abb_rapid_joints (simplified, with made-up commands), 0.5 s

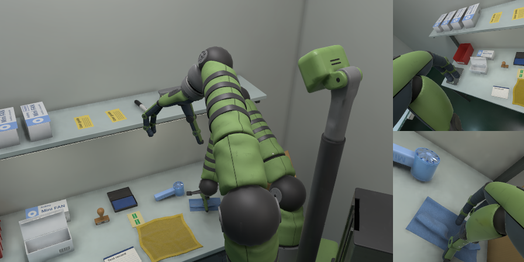R joints 36 45 4 131 -134 62 159, 423 -504 26, -6 -13 -99, 41 -91 10, 28, tips 16 10 146, 15 73 144, 6 33 81. L joints -61 4 4 90 -42 86 60, 361 -13 708, 0 0 -100, -100 0 0, 118, tips 15 27 141, 23 -110 144, 6 -110 144. Torso joints 533. Camera 14 813 1283, 28 -80 -53, -94 -34 1
T_ROB_R: MoveAbsJ [35.6,44.9,3.9,131.3,-133.5,61.5,159.2], v10, fine, tool0;
T_ROB_R: g_MoveTo 28.2;
T_ROB_R: Set_thumb [16.1,9.9,146.4];
T_ROB_R: Set_index [15.3,73.2,144.2];
T_ROB_R: Set_middle [5.9,33.1,80.6];
T_ROB_L: MoveAbsJ [-60.7,4.1,3.7,89.7,-41.8,86.5,60.5], v10, fine, tool0;
T_ROB_L: g_MoveTo 118.1;
T_ROB_L: Set_thumb [15.1,27.5,140.9];
T_ROB_L: Set_index [23.1,-110.2,143.8];
T_ROB_L: Set_middle [6.1,-110.3,143.7];
Set_torso [532.6];

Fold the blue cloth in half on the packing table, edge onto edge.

T_ROB_R: MoveAbsJ [34.5,42.1,6.1,123.4,-107.5,56.5,150.9], v80, fine, tool0;
T_ROB_R: g_MoveTo 45.3;
T_ROB_R: Set_thumb [15.2,-2.4,144.3];
T_ROB_R: Set_index [15.4,83.8,144.1];
T_ROB_R: Set_middle [6.2,33.3,80.4];
